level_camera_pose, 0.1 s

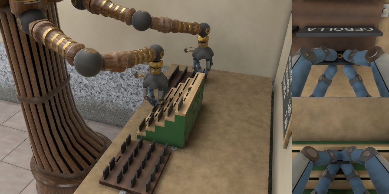R 39 809 1312, 0 100 0, 92 0 40, 8, tips 0 -14 177, 13 -1 177, -1 14 177, -14 1 177. L 354 819 1687, 6 100 -2, -40 5 92, 24, tips 0 22 179, 22 0 179, 0 -22 179, -22 0 179. Base. Camera 880, -1 51 86, 100 1 0
R510702578500600500592500540008t500500500i500500500m500500500r500500500 L589705672506600498460505592024t500500500i500500500m500500500r500500500 B500500500

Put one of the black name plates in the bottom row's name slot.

R510702578500600500592500540009t500498500i502500500m500502500r498500500 L589706672506600498460505592017t500495500i495500500m500505500r505500500
